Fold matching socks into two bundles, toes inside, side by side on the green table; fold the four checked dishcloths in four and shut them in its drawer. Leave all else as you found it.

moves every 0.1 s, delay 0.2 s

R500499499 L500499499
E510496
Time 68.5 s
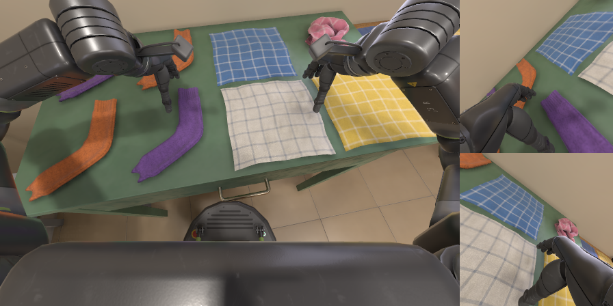C566 R555581333500600500500500600096t515488623i521606624m504606625r487607622l472604602e619568279 L461581333500600500500500400096t515512623i521394624m504394625r487393622l472396602e386553289 E500557

E535486
E568473
E598461
E613455
E609457
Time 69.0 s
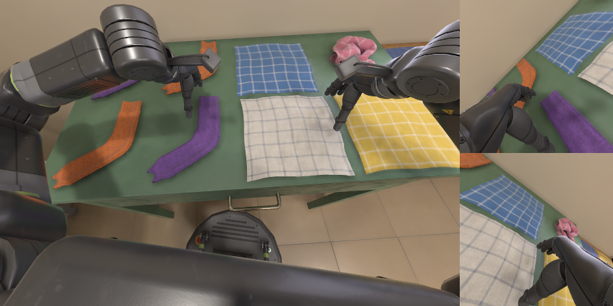C560 R576582317500600500523500597096t515488623i521606624m504606625r487607622l472604602e626570249 L484582338500600500477500403096t515512623i521394624m504394625r487393622l472396602e402555312 E513552

E585466
E551479
hold
hold
hold
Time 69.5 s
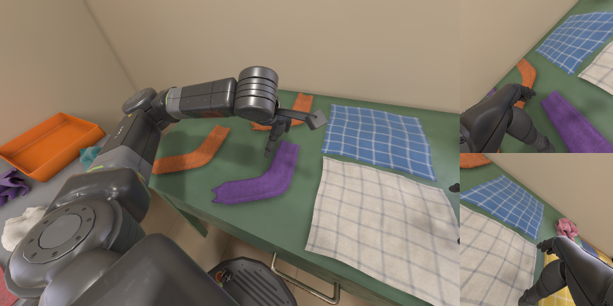C549 R603585276500600500560500580096t515488623i521606624m504606625r487607622l472604602e621573194 L528586333500600500440500420096t515512623i521394624m504394625r487393622l472396602e442558342 E537542

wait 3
E497500
E481500
E454500
E421500
E391500
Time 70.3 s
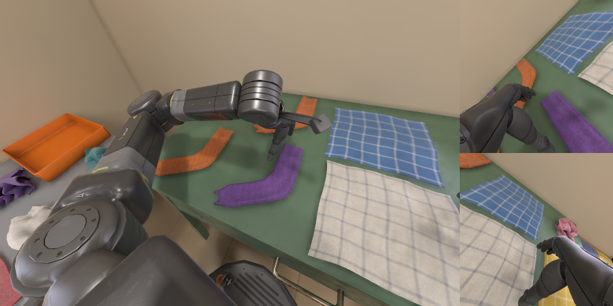C549 R601585279500600500558500582096t515488623i521606624m504606625r487607622l472604602e622573198 L524586333500600500442500418096t515512623i521394624m504394625r487393622l472396602e438558340 E536542

E367500
E352500
E347500
E353500
E369500
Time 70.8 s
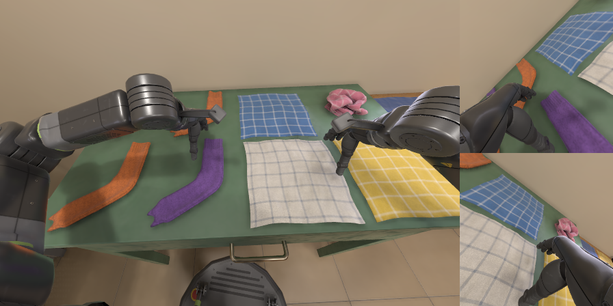C551 R553585330500600500498500600096t515488623i521606624m504606625r487607622l472604602e618572277 L459585328500600500502500400096t515512623i521394624m504394625r487393622l472396602e385557282 E499542

E395500
E428500
hold
hold
hold
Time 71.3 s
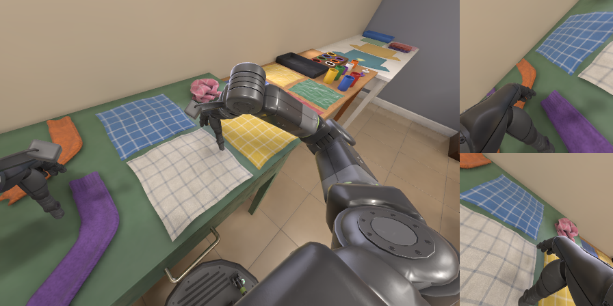C549 R486585342500600500440500580096t515488623i521606624m504606625r487607622l472604602e569573337 L410586286500600500560500420096t515512623i521394624m504394625r487393622l472396602e377558206 E463542

hold
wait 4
R500500499 L500500499
Re502497497 Le501497497
Re504494495 Le503494496
Re506491494 Le504492495
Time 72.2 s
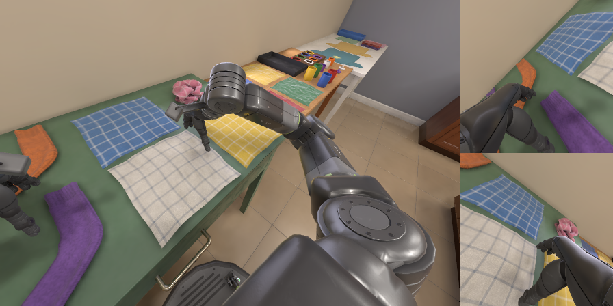C549 R483586342500600500439500579096t515488623i521606624m504606625r487607622l472604602e567573338 L409587285500600500561500421096t515512623i521394624m504394625r487393622l472396602e377558204 E462542

R501501499e507491493 L501501499e504492494
Re507489492 Le505490494
Re508487491 Le505489493
Re508486491 Le505488493
Re508485491 L500500499e506487493
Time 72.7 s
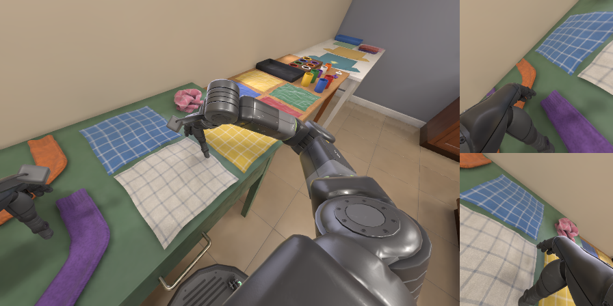C547 R480594346500600500439500579096t515488623i521606624m504606625r487607622l472604602e568576338 L406594288500600500561500421096t515512623i521394624m504394625r487393622l472396602e377561204 E462542

Re507485490 Le506486493
Re507484490 Le506485493
Re507484491 Le506485494
Re506484492 Le505486495
Re505485492 Le505487495
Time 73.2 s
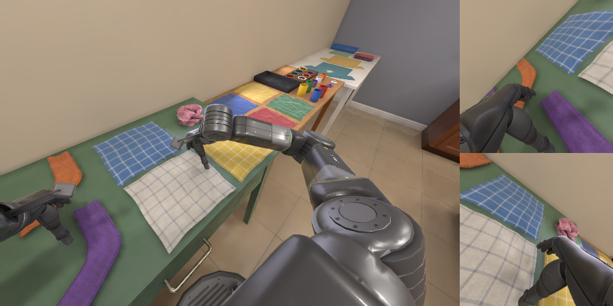C545 R476607351500600500438500579096t515488623i521606624m504606625r487607622l472604602e567580338 L402607293500600500562500421096t515512623i521394624m504394625r487393622l472396602e376566206 E462542

Re505485492 Le505486495
R501498499e504485492 L500498499e505486496
Re504485493 Le505486496
Re503485493 Le505487497
R500499499e502487495 Le504489498
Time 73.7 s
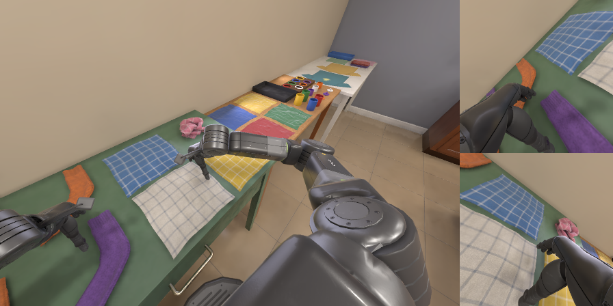C543 R473618355500600500438500579096t515488623i521606624m504606625r487607622l472604602e566584338 L399619296500600500562500421096t515512623i521394624m504394625r487393622l472396602e375571207 E462542

Re502490496 L501499499e503491498
Re501493497 Le502493499
hold
R500498499e501496499 Le501497499
hold
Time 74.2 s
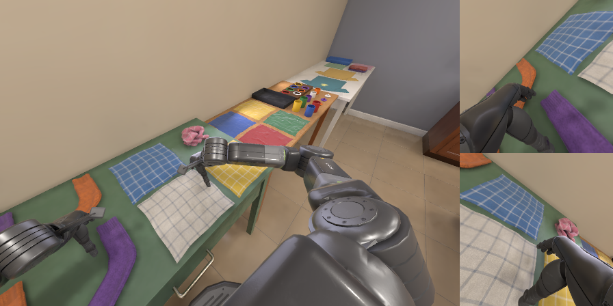C542 R472627356500600500438500579096t515488623i521606624m504606625r487607622l472604602e566588338 L398627298500600500562500421096t515512623i521394624m504394625r487393622l472396602e375575208 E462542

hold
hold
hold
hold
B500503502
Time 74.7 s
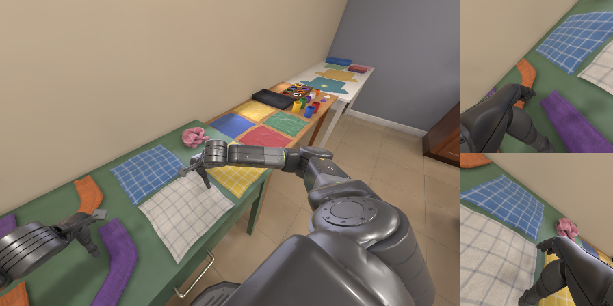C542 R471628356500600500438500579096t515488623i521606624m504606625r487607622l472604602e566588338 L398628298500600500562500421096t515512623i521394624m504394625r487393622l472396602e375576208 E462542

L500498499 B500513506
B500526513
B499539520
B499549525
B499555527
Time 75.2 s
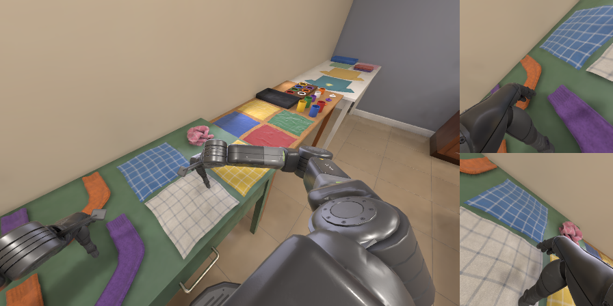C542 R470628355500600499438500579096t515488623i521606624m504606625r487607622l472604602e563588337 L396628297500600499562500421096t515512623i521394624m504394625r487393622l472396602e373575206 E462542

B499558529
B498556528
B498551526
B499541521
B500531516
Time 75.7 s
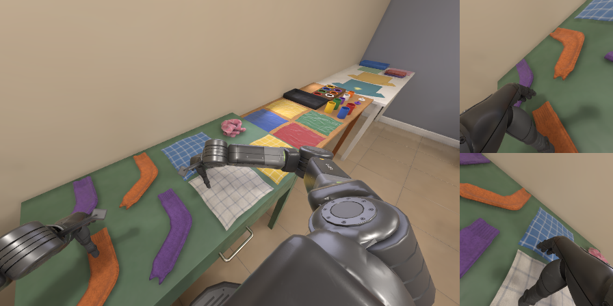C542 R472627357501600500438500579096t515488623i521606624m504606625r487607622l472604602e570588340 L398628299501600500562500421096t515512623i521394624m504394625r487393622l472396602e378576212 E462542

B500519510
hold
hold
hold
hold
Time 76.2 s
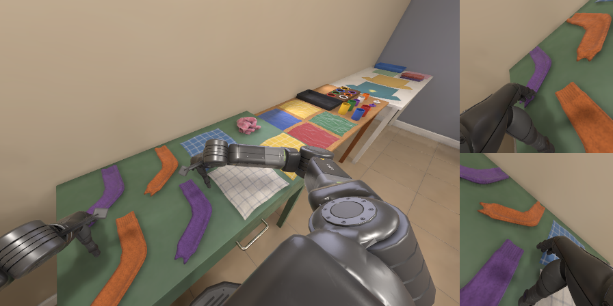C542 R472628357500600500438500579096t515488623i521606624m504606625r487607622l472604602e567588339 L398628299500600500562500421096t515512623i521394624m504394625r487393622l472396602e376576209 E462542

hold
hold
hold
hold
hold
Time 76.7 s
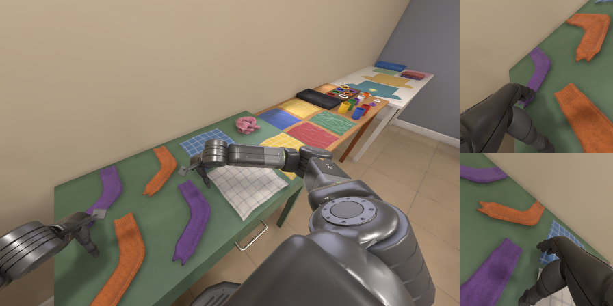C542 R472627356500600500438500579096t515488623i521606624m504606625r487607622l472604602e566588338 L398628298500600500562500421096t515512623i521394624m504394625r487393622l472396602e376576209 E462542

E506502
E527507
E559516
E591524
E610529
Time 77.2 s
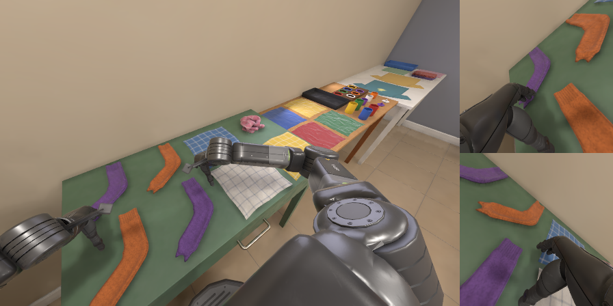C544 R484627359500600500446500584096t515488623i521606624m504606625r487607622l472604602e576588332 L405627308500600500554500416096t515512623i521394624m504394625r487393622l472396602e374575221 E467543

E612529
E594525
E561516
hold
hold
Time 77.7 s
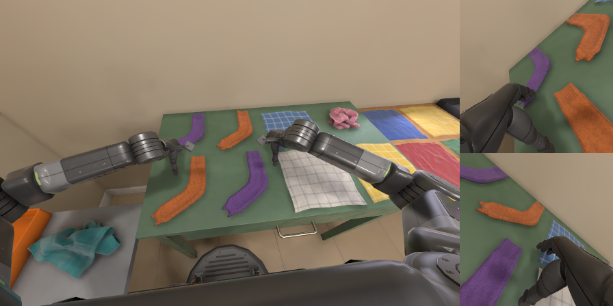C552 R552624351500600500498500600096t515488623i521606624m504606625r487607622l472604602e617585280 L458625349500600500503500400096t515512623i521394624m504394625r487393622l472396602e387573290 E499552

hold
hold
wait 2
B500500501
B501499508
B504498523
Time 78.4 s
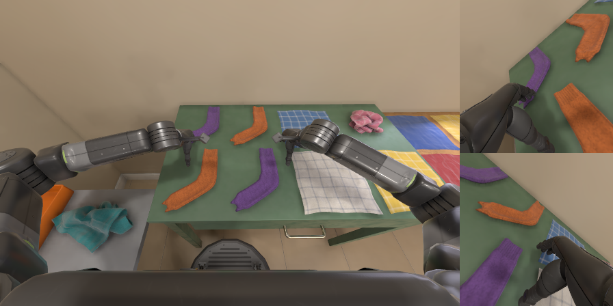C552 R555624350500600500500500600096t515488623i521606624m504606625r487607622l472604602e618585278 L461625350500600500500500400096t515512623i521394624m504394625r487393622l472396602e388572292 E500552

B507498541
B509497554
B510496563
B511496565
B510496562
